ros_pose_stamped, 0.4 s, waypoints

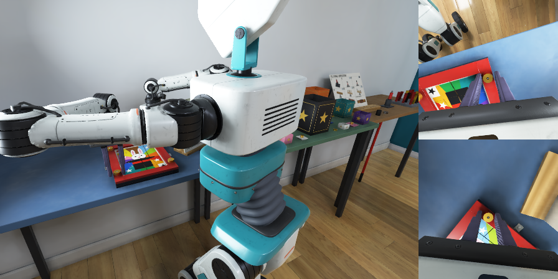R 548 26 860, 0 0 -100, -96 -29 0, 34. L 396 284 861, 0 0 -100, 39 92 0, 34. Base. Camera -342 532 1323, 65 -63 -42, -69 -72 3
right_pose: {position: {x: 0.5478, y: 0.0255, z: 0.8604}, orientation: {x: -0.805, y: 0.594, z: -0.002, w: 0.000}}
right_gripper: {position: 0.0341}
left_pose: {position: {x: 0.3964, y: 0.2836, z: 0.8606}, orientation: {x: -0.200, y: -0.980, z: 0.001, w: 0.001}}
left_gripper: {position: 0.0345}
base: {forward: 0.0000, left: 0.0000, turn_left: 0.000}

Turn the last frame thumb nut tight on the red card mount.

right_pose: {position: {x: 0.5477, y: 0.0257, z: 0.8715}, orientation: {x: -0.803, y: 0.595, z: -0.002, w: 0.000}}
right_gripper: {position: 0.0391}
left_pose: {position: {x: 0.3957, y: 0.2841, z: 0.8752}, orientation: {x: -0.200, y: -0.980, z: 0.001, w: 0.000}}
base: {forward: 0.0000, left: -0.0001, turn_left: 0.000}
